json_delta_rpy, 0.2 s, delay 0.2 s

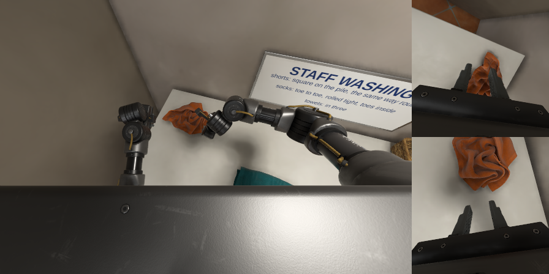R 511 -10 139, 42 19 -89, 85 -43 31, 36. L 548 270 149, 44 0 -90, 89 -15 43, 36. Base. Head 0 63. Camera 114 0 818, 45 0 -89, 0 -100 0

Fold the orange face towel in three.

{"right": {"position": {"x": 10.6, "y": -1.6, "z": -5.7}, "rotation": {"roll": 1.9, "pitch": 1.1, "yaw": -7.2}, "grip": 0.30}}
